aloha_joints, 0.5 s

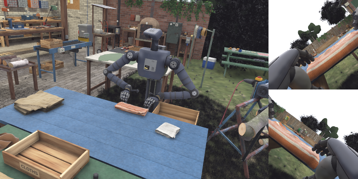R joints 15 51 -83 124 -71 -64 104, 394 -111 810, 73 20 -66, 64 18 75, 74, tips 15 2 125, 21 91 126, 4 91 125, -13 92 122, -27 92 108. L joints 3 47 -70 124 -74 -60 99, 389 102 812, 74 -17 -65, -64 15 -76, 74, tips 15 -2 124, 21 -91 125, 4 -91 125, -12 -91 121, -27 -93 108. Torso joints 671. Base. Camera 1913 585 1621, -86 -35 -38, -41 91 9
[0.049, 0.816, -1.228, 2.166, -1.293, -1.045, 1.726, 0.77, 0.015, -0.002, 0.124, 0.021, -0.091, 0.125, 0.004, -0.091, 0.125, -0.012, -0.091, 0.121, -0.027, -0.093, 0.108, 0.259, 0.899, -1.444, 2.166, -1.245, -1.118, 1.819, 0.77, 0.015, 0.002, 0.125, 0.021, 0.091, 0.126, 0.004, 0.091, 0.125, -0.013, 0.092, 0.122, -0.027, 0.092, 0.108, 0.671, 0.000, 0.000, 0.000]

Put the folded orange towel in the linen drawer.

[0.060, 0.793, -1.227, 2.088, -1.398, -1.039, 1.828, 0.77, 0.015, -0.003, 0.124, 0.021, -0.092, 0.125, 0.004, -0.091, 0.125, -0.012, -0.092, 0.121, -0.027, -0.093, 0.108, 0.262, 0.873, -1.439, 2.088, -1.347, -1.118, 1.912, 0.77, 0.015, 0.002, 0.125, 0.021, 0.091, 0.126, 0.004, 0.092, 0.125, -0.012, 0.092, 0.122, -0.027, 0.093, 0.108, 0.671, 0.000, 0.000, 0.000]
